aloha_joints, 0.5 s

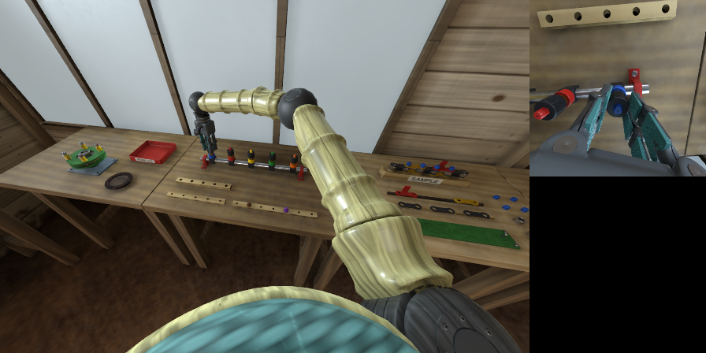R joints 101 14 64 54 113 78 -91, 981 -73 119, 0 1 -100, 80 59 0, 30. Torso joints 662. Head -22 43. Camera 127 -32 666, 67 -28 -69, -38 -93 0
[1.756, 0.251, 1.117, 0.950, 1.968, 1.354, -1.594, 0.27, 0.662, -0.389, 0.755]

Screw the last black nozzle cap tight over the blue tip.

[1.766, 0.249, 1.097, 0.956, 1.985, 1.342, -1.332, 0.22, 0.662, -0.389, 0.755]
